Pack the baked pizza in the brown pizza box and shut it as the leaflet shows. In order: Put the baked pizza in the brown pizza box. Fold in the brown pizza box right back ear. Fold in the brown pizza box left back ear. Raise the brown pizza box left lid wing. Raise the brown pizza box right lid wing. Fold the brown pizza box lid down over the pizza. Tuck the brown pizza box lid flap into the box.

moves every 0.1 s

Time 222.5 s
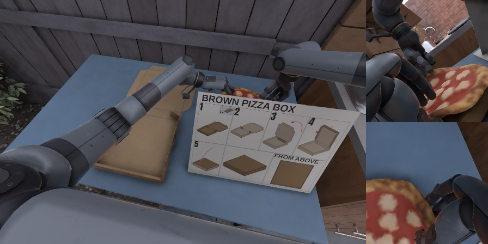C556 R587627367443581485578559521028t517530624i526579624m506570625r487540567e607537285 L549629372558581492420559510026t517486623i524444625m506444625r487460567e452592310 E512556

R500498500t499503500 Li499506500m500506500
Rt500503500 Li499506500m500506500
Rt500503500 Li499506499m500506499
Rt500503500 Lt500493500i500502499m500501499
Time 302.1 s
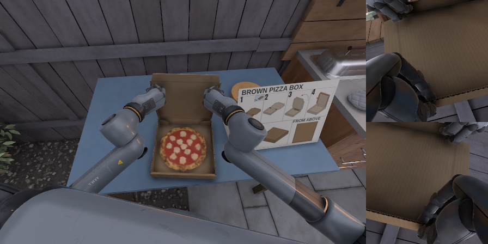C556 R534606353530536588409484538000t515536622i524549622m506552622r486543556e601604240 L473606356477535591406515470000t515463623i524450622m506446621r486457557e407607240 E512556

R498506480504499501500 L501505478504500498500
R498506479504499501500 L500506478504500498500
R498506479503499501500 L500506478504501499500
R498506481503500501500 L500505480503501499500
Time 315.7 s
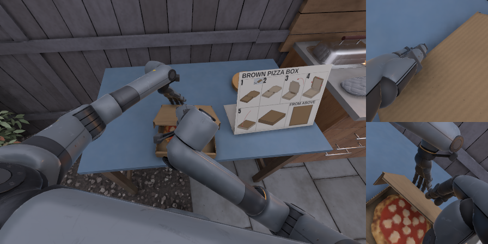C556 R503616325500600507489493599096t517487622i529605624m506607625r487541566e570615252 L491655374515573433473438427028t558397574i533357596m506347601r478356597e435589310 E512556

hold
hold
L500500500
hold
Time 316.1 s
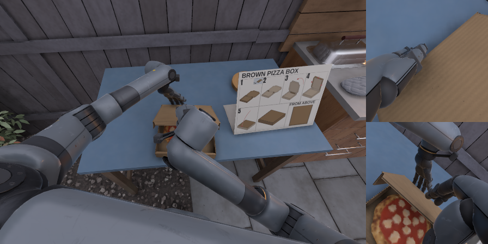C556 R503617325500600507489493599096t517487622i529605624m506607625r487541566e569615252 L491656374515573433473438427028t558397574i533357596m506347601r478356597e435589310 E512556

L499499500
hold
L500500500
hold
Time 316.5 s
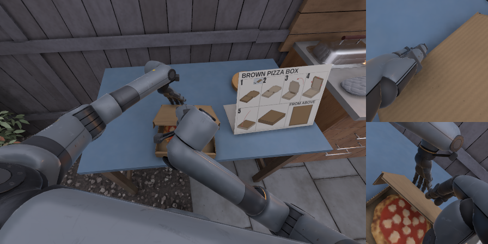C556 R503617325499600507489493599096t517487622i529605624m506607625r487541566e569615252 L491655374515573433473438427028t558397574i533357596m506347601r478356597e434589310 E512556

hold
R500509500
R500522500
R501530499
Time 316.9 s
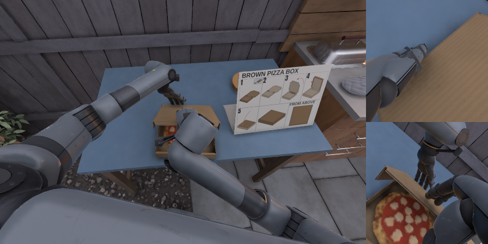C556 R503621325500600507489493599096t517487622i529605624m506607625r487541566e571616250 L491655374515573433473438427028t558397574i533357596m506347601r478356597e435589310 E512556

R500533499
R500533499 L500500498
R500532500 L500500496
R500531500 L499500494
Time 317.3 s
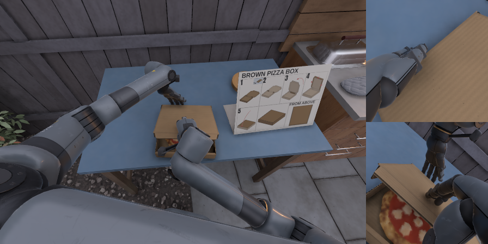C556 R503637325500600507489493599096t517487622i529606624m506607625r487541566e573617245 L491655373515573433473438427028t558397574i533357596m506347601r478356597e434589310 E512556

R500529500e506500494 L499500494
R500525502i500501500 L500500494
R500521504 L500500494
R500515507m500501500 L500500496
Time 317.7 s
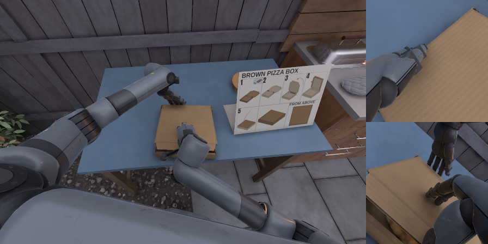C556 R503647326500600507489493599096t517487622i529606623m506607625r487541566e575617243 L491655370515573433473438426028t558397574i533357596m506347601r478356597e431590308 E512556

R501509510501500501500i500501500
R501504513503500501500
R501502514505500501500 L501500499i500502503
R501499514508500501500t500506502 Li500503503m500500501
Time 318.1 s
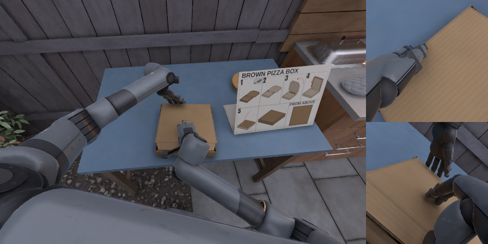C556 R503649331498599511489489599096t517479619i529606624m506608625r487541566e575616244 L491655371515573433474438426030t558397574i534353591m506347600r478355596e431590308 E512556

R502497513511500501500t500510504i500501500 Lr500499500
R501497513512500501500t500515506m500499500 Li499504506
R501497514512500501500t501520508 Lm500505506r500501502
R501497515511501502500t501524509 Li499505507r501505507
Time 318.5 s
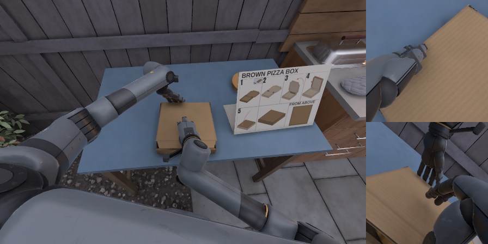C556 R503647335497596528489472595096t516474616i529606623m506607625r487541566e577616242 L490655373516574435475439425034t558397574i534351588m506342595r477350590e431590309 E512556

R502496517511501502500t501527510 Li499508510m500508509r501507509
R502496518510501501500t501528509 Li499509512r501508510
R502497519510501501500t501530509 Li499510513m500507508r501510512
R501497518508501501500t502534510 Li498512515m500508510
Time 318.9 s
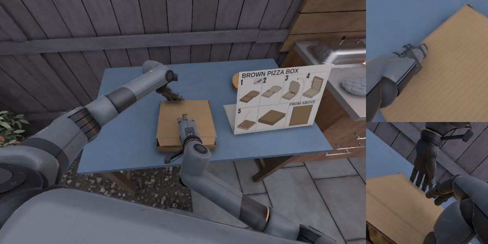C556 R503646338495592538489462592096t516475617i529606623m506607625r487541566e578616240 L489654374516575435477439424034t558397574i534350586m506343595r477350589e431589309 E512556

Rt503535510 Lm500510512r501509511
R501500513t503534508 Li498514517m500510512r501509511
Rr500499503 Li498513514r501508509
Rt501513502 Li499512511m500504504
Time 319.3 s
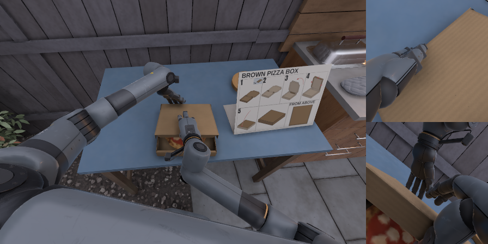C556 R503646341496591542490458590086t518504626i529606623m506607625r487541564e577616242 L491655372516574435474439425026t558397574i533357597m506351606r479359601e430590308 E512556

Rt501506501 Lm500502503r500504504
Rt501501501
Rt501499500r500499503 Li499510510m500501501
Rt500497500 Li499510510r500501502
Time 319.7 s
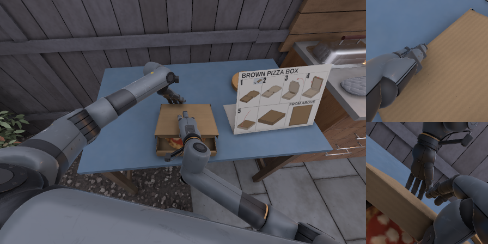C556 R503645341496591542490457590092t518499625i529606623m506607625r487541565e577616241 L491655372516574435474439425025t558397574i533359598m506351606r479360602e430590308 E512556

Rt500497499r500499504 Lm500501501r500501501
Rt500497499 Li499509509m500499499r500500501
Rt500499500r500499504 Lr500498498
Lm500499499r500499498
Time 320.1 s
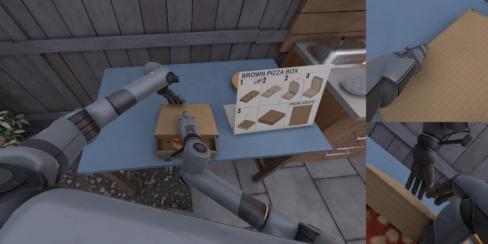C556 R503645341496590543489457590096t517488622i529606623m506607625r487540566e577616241 L491655372516574435474439425026t558397574i533358597m506350605r478356598e430590308 E512556

Rt500503501 Li499509509m500499498r500499499
Rt500503501 Lm500498498r500499498
Li499509509m500498497r500500499
Lr500501500
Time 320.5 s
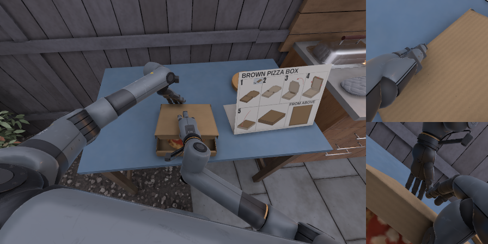C556 R503645341496591542490458590096t517487622i529606623m506607625r487540568e577616241 L491655372516574435474439425027t558397574i533358597m506348602r478356598e430590308 E512556

Li499508508
Rr500500501 Lm500499499
hold
Li499507507r500500499
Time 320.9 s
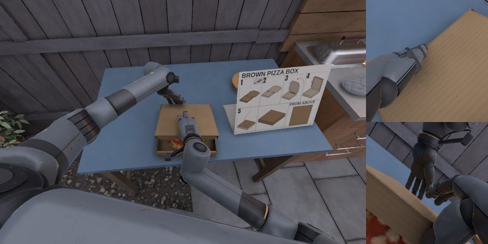C556 R503646341496591542490458590096t517487622i529606623m506607625r487540568e577616241 L491655372515574435474439425027t558397574i533358598m506347601r478356598e430590308 E512556

Rt500503501i499495502m500499500r500500499 Lr500500499
R501504501499499500500t500501500i499491501m500493500e503498503 Lr500500498
R501507499t499500500m500488500e505498503 Li499506506r500500498
R501508498498498500500t500501500m500489500r500500499e504499501 Lr500500497
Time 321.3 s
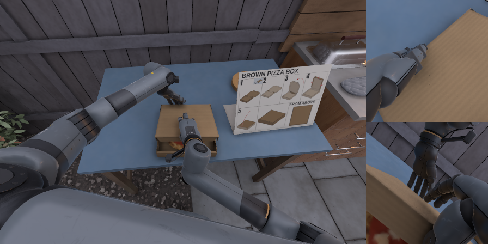C556 R503647341495591541489459590096t517486621i528598625m506601625r487540567e578616242 L491655371515574435474439425027t558397574i533359598m506347601r478357599e431590308 E512556

R501508498497498500500i500496500m500495500 Lr500499496
R502508499497499500500t500506502i500498500m500501500 Li499505505r500496493
R502510499496499500500t500516505i500494501m500498500r500499498 Lr500499499
R502510499494500499500t500527507i499491501m500492500r500500497 Lr500502503
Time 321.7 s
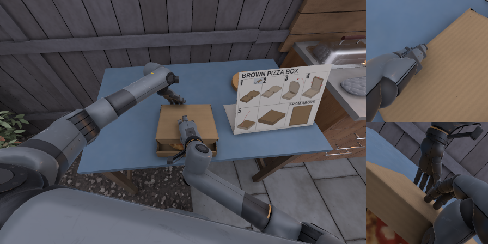C556 R504650339495593537485462591096t518483620i528596624m506596625r487542566e579616242 L491655371516574434474439425028t558397574i533358597m506347601r478354594e430590308 E512556

R502510499492501499500t499535507i499485502m500486500 Lr500502504
R502512500488501500500t498526506i499485502m500487500r500500498
R501514501484501499500t498514503i499485502m500487500r500500498 Li499506507
R501517502480501498500t498504501i499491502m500492501
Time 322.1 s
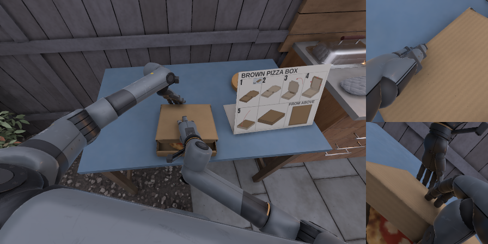C556 R503652338496595530485470594087t519496625i528599624m506600624r487543563e578616244 L491655372516574434474439425029t558397574i533356595m506347601r478356597e430590309 E512556

R501519503476501497500t498497499i499493501m500493501r500499498 Li499507508
R502514503480500497500 Li499508509
R502509504
hold
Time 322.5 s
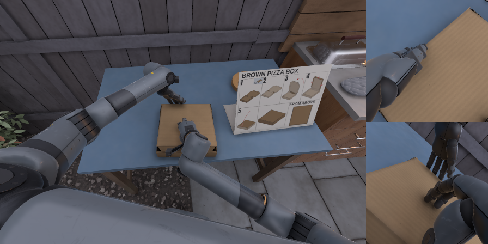C556 R504654337498599515485485598096t518485621i528596624m506598623r487542562e577615247 L491655371516574434474439425028t558397574i533357596m506347601r478356597e431590308 E512556

Li499508508
Rt499509503m500496502r500499501
R502507501492500499500
R501509500488500498500
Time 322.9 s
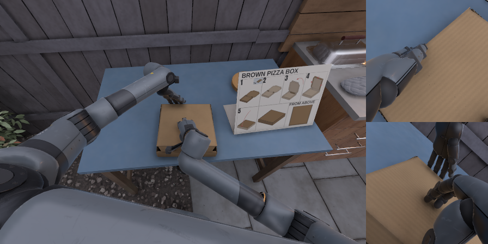C556 R503654338498599511485489598095t518486621i528596624m506598623r487541563e576615249 L491655371516574434474439425028t558397574i533357596m506347601r478356597e430590308 E512556

R501512499486500497500 Li499508509
R502516497484500497500
R502518496486500498500e496497512
R502519496489500498500t499510503i499493501m500493502e498498508 Li499509510
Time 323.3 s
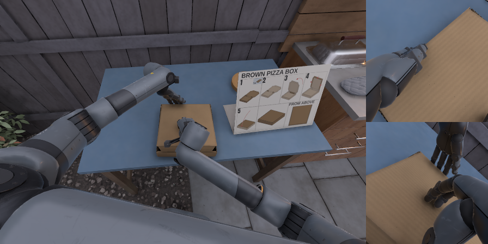C556 R503653338499600502485498599094t517489622i528597624m506600623r487541563e574614253 L491655372516574434474439425029t558397574i533356595m506347601r478356597e431590309 E512556

Rt500511503m500491502r500500499
Rt500512503i499491501m500490502 Li499509509
Li499510509
R502518496494500499500
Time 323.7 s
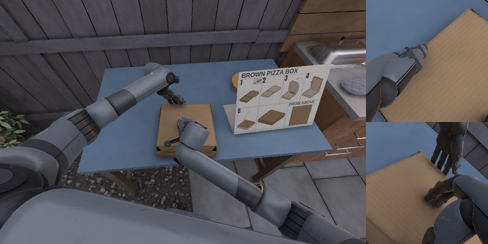C556 R503653338499600502486498599093t517489623i528597624m506600623r487541562e575614253 L491655372516574434474439425028t558397574i533358596m506347601r478356597e430590309 E512556

R502515496500500499500t500513503r500500499
R502510497504499500500t500514503i499490501m500489502 Li499510510
R502506498507499501500t500516503m500488501
R502503499508500501500
